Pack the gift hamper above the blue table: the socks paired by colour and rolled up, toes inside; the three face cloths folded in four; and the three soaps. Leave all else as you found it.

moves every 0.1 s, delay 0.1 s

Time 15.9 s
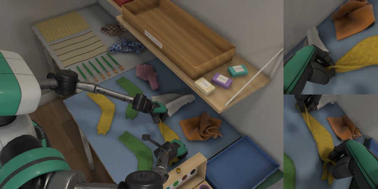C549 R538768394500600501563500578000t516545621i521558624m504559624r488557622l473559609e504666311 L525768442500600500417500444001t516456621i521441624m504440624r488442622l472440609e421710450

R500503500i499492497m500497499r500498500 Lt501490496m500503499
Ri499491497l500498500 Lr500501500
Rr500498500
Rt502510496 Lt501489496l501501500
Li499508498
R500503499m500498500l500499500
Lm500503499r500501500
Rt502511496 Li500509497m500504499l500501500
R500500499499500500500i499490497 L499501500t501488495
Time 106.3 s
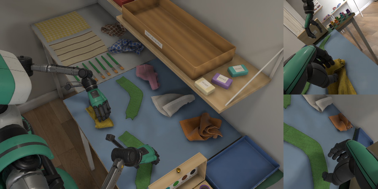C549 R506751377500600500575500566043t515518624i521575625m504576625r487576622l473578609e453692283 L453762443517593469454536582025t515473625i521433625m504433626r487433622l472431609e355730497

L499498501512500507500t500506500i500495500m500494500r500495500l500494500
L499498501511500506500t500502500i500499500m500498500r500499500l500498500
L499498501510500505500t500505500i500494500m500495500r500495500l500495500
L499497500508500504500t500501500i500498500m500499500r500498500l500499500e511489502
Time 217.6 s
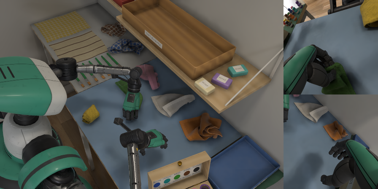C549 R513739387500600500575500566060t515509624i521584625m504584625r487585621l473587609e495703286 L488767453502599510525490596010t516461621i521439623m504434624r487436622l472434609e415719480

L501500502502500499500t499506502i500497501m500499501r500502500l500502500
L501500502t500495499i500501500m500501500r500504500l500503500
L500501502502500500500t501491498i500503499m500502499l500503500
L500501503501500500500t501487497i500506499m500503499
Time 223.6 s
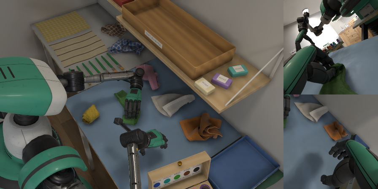C549 R513739387500600500575500566060t515509624i521584625m504584625r487585621l473587609e495704286 L487763446489575435513566574000t515457622i520441625m504443624r487445622l473444609e424728469

L500498501511500498500t501495498i500506498m500501500r500499500l499498500
L500498501513500498500t500506501i500500499m500497500r500494500l499493500
L500499501512500498500t500510502i501498500m500496501r500493500l500493500
L500499501513500497500t499514503i501493501m500493501r500491500l500492500e491493511
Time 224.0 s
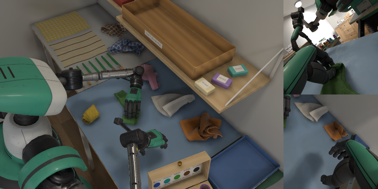C549 R513739387500600500575500566060t515509624i521584625m504584625r487585621l473587609e495704286 L487762447490583445514556582002t516458622i521441625m504442624r487444622l472441609e421727472

L500499501515500497500t500509502i500496501m500496501r500496500l500496500
L500499501515500497500t500508500i500494500m500495500r500494500l500494500
L499500501515500497500t500502500i500499500m500499500r500498500l500498500
L500500502515500497500t500505500i500495500m500495500r500495500l500495500
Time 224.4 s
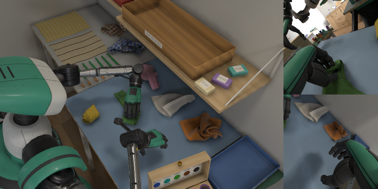C549 R513739387500600500575500566060t515509624i521584625m504584625r487585621l473587609e495703286 L488763448494594466516535592023t515472624i521435625m504435625r487434622l472432609e416724477

L500500502514500497500t500502500i500498500m500498500r500498500l500498500
L500500502513500497500t500505500i500495500m500495500r500495500l500495500
L500500502513500498500t500502500i500498500m500498500r500498500l500498500
L500500501513500498500t500504500i500496500m500496500r500496500l500496500
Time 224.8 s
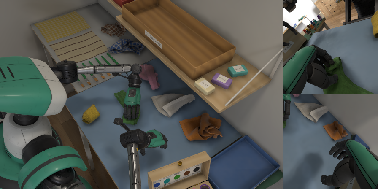C549 R513739387500600500575500566060t515509624i521584625m504584625r487585621l473587609e495703286 L488763450498599486517514598031t515476624i521430625m504430625r487430622l472428609e415721480

L500499500513500497500t500502500m500498500r500498500
L500498499513500497500t500503500i500496500m500497500r500497500l500497500
L500498499513500498500e499490505
L500499499509500499500
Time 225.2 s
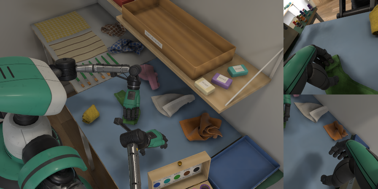C549 R513739387500600500575500566060t515509624i521584625m504584625r487585621l473587609e495703286 L488763451501600505517495598037t515479624i521426625m504427625r487427622l472425609e414718481

L500500500
hold
hold
L499501502495500500500t500502500i499498500m501498500r500498500l500498500
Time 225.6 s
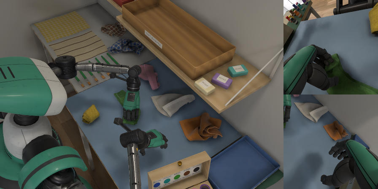C549 R513739387500600500575500566060t515509624i521584625m504584625r487585621l473587609e495704286 L488763451502599511517489598039t515480624i521425625m504426625r487426622l472424609e414717482

L500502504491500501500t500503500r500497500l500497500
L500502505491500502500t500504500i500496500m500496500r500496500l500496500
L501502504491500502500m500498500r500498500
L501503504490500502500t500504500i500495500m500497500r500497500l500497500
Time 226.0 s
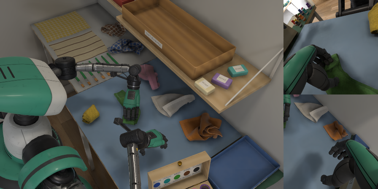C549 R513739387500600500575500566060t515509624i521584625m504584625r487585621l473587609e495704286 L488763452500600500517500599045t515483624i521422625m504423625r487423622l472421609e414719481

L501504505489500502500t500501500i500497500m500499500r500499500l500499500
L501503505491500501500
L500502504494500501500t500497500i500502500m500503500r500502500l500502500
L500501503t501497500i500501500m500501500r500505500l500505500
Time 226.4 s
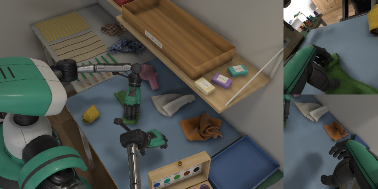C549 R513739387500600500575500566060t515509624i521584625m504584625r487585621l473587609e495704286 L488764453498599485517515597049t515484624i521419625m504421625r487421622l472419609e415721479

L501500502499500500500t501492499i500504500m500502499
L501500503499500500500t500497500i500504500m500503500r500502500
L500500503t500497500i500505500m500505500r500503500l500503500
L500500503499500500500i500505500
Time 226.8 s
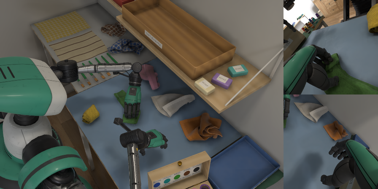C549 R513739387500600500575500566060t515509624i521584625m504584625r487585621l473587609e495704286 L488765454498599483517517597040t515479624i521422625m504424625r487426622l472424609e416721479

L501500503499500500500t500497500i500505500m500505500r500504500l500504500
L501501503499500501500i500505500
L501500503498500501500t500499500i500501500m500501500r500504500l500504500
L500500503t500493499i500503500m500501500r500505500l500504500
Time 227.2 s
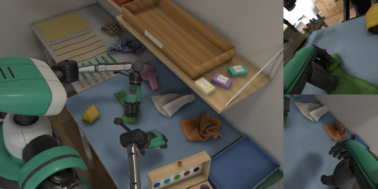C549 R513739387500600500575500566060t515509624i521584625m504584625r487585621l473587609e495704286 L489765455497598481517519597032t515476624i521429625m504430625r487430622l472428609e417721478

L500500503498500500500t500497500i500504500m500505500l501504500
L500500503498500500500t500497500i500505500
L500500503498500500500t500502500i500501500m499500500r500502500l500502500
Lt500495499i500503499m500500499r500504500l500503500
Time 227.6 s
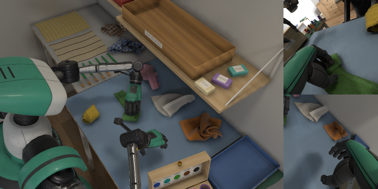C549 R513739387500600500575500566060t515509624i521584625m504584625r487585621l473587609e495704286 L489765457497597478517522596024t515472624i521433625m504434625r487434622l473433609e417721478

Lt500500501i500502500m500501500r500500499l499500500
Lt500498500r500503500l500503500
Lt501493498i500504499m500503499l500503500
Lt500498500i500501500m500501500r500501500l500501500
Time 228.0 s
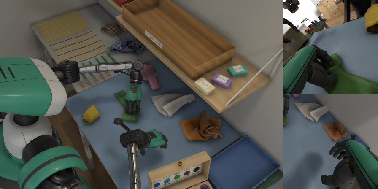C549 R513739387500600500575500566060t515509624i521584625m504584625r487585621l473587609e495704286 L489765457497597477517523596018t516469623i521436625m504435625r487438622l472436609e417721478

Lt499502501r500497500l500497500
hold
Li500499500
Lt500501500
hold
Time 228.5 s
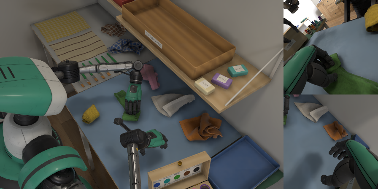C549 R513739387500600500575500566060t515509624i521584625m504584625r487585621l473587609e495704286 L489765457497597478517523596020t515470624i521435625m504435625r487435622l472433609e417721478

L501499501
L501495503502500500500
L502491504506500500500t500501500i500499500m500499500r500499500l500499500
L501489503509500499500
L500489501511500498500t500503500i500498500m500498500r500498500l500498500
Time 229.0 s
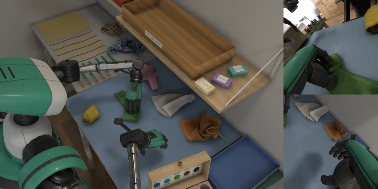C549 R513739387500600500575500566060t515509624i521584625m504584625r487585621l473587609e495704286 L489763458497598483517517597021t515471624i521435625m504435625r487435622l472433609e418719479

L499490498511500498500r500498500l500498500
L499491496510500498500t500504500i500497500m500497500r500496500l500496500
L499492493507500498500r500497500
L498494491506500499500t500503500i500496500m500496500r500496500l500496500
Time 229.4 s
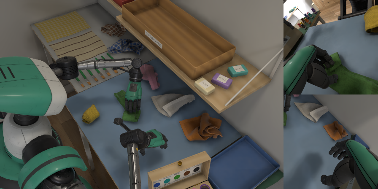C549 R513739387500600500575500566060t515509624i521584625m504584625r487585621l473587609e495704286 L489759458499600498517502599028t515475624i521432625m504432625r487431622l472429609e415717481

L498495489505500499500t500503500
L498495491504500499500
L499497495e499496502
hold
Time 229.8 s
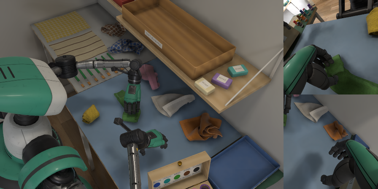C549 R513739387500600500575500566060t515509624i521584625m504584625r487585621l473587609e495704286 L489757454501600505517495598034t515478624i521429625m504429625r487428622l472426609e415716482

hold
hold
hold
hold
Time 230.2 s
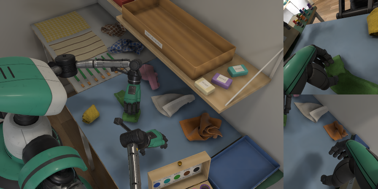C549 R513739387500600500575500566060t515509624i521584625m504584625r487585621l473587609e495704286 L489757454501600505517495598034t514478624i521429625m504429625r487428622l472426609e415715482

hold
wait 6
L499500499i500499500m500499500l500499500
L499501495t501502500i500498500m500498500r500498500l500498500
L500502491t501503500i500497500m500497500r500497500l500497500
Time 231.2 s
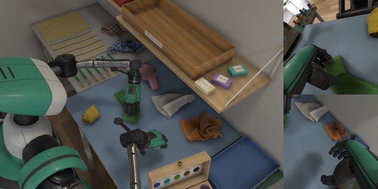C549 R513739387500600500575500566060t515509624i521584625m504584625r487585621l473587609e495704286 L489757454501600505517495598035t515478624i521428625m504428625r487428622l472426609e415716482

L499502488t500504500i500496500m500496500r500496500l500496500
L498502488499500500500
L498502489t500504500i500497500m500496500r500497500l500497500
L498503489m500498500
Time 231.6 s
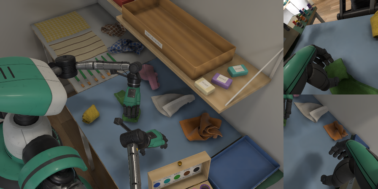C549 R513739387500600500575500566060t515509624i521584625m504584625r487585621l473587609e495704286 L488758449501600504517496598043t515482624i521424625m504424625r487424622l472422609e415717482

L498506490501500500500t500504500i500497500m500497500r500496500l500496500
L498508493502500500500t500502500r500497500l500497500
L499510495503500499500t500503500i500496500m500497500r500496500l500497500
L499511495504501499500i500498500r500499500
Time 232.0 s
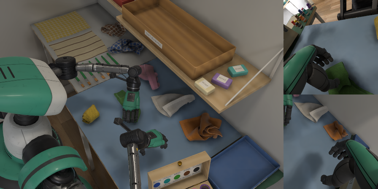C549 R513739387500600500575500566060t515509624i521584625m504584625r487585621l473587609e495704286 L488761446501600506517494598050t515486624i521421625m504421625r487420622l472418609e414718481

L499512497504501499500t500501500m500499500
L499512498503500499500
hold
L500502500
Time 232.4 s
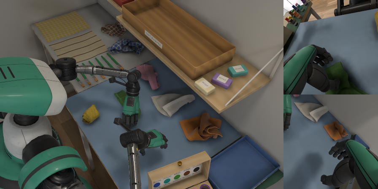C549 R513739387500600500575500566060t515509624i521584625m504584625r487585621l473587609e495704286 L487766445502599511517489598053t515487624i521419625m504419625r487419622l472416609e414720481

hold
hold
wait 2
L500500499501500500500t500497500i500501500m500501500r500505500l501505500
L500500498502500500500t501493500i500503500m500502500r500506500l501506500
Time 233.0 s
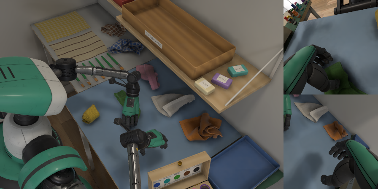C549 R513739387500600500575500566060t515509624i521584625m504584625r487585621l473587609e495704286 L488766445502599512517488598052t515486624i521419625m504419625r487420622l472418609e414720481

L500500498502500500500t500496500i500505500m500504500r500503500l500503500
L499499498502500500500t500496500i500502500m500502500r500503500l500503500
L499500498502500500500t500499500i500501500m500502500l500501500
L499500498502500499500t500496500i500505500m500505500r500504500l500504500
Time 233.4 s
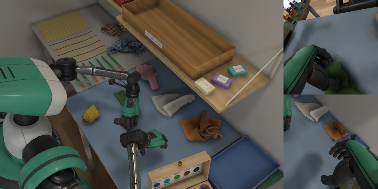C549 R513739387500600500575500566060t515509624i521584625m504584625r487585621l473587609e495704286 L487766444502599514517486597044t515482624i521423625m504422625r487425622l473423609e415719481

L500500498503500499500i500505500
L500500498503500500500t500496500i500504500m500505500r500504500l500504500
L500500498503500500500t499500500i500499500m500501500r500504500l500504500
L499499498504500499500t500495499i500502500m500501500r500504500l500505500
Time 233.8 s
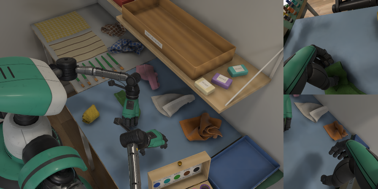C549 R513739387500600500575500566060t515509624i521584625m504584625r487585621l473587609e495704286 L487766443503598518517482597035t515478624i521428625m504428625r487429622l473427609e415719481

L499499498505500499500t500491498i500504499m500502499r500503500
L499500498505500499500t501489498i500506499m500503499
L500500497505500499500t501492498m500503499r500502500l500502500
L500500497505500499500t500495499i500503500m500503500e502494501
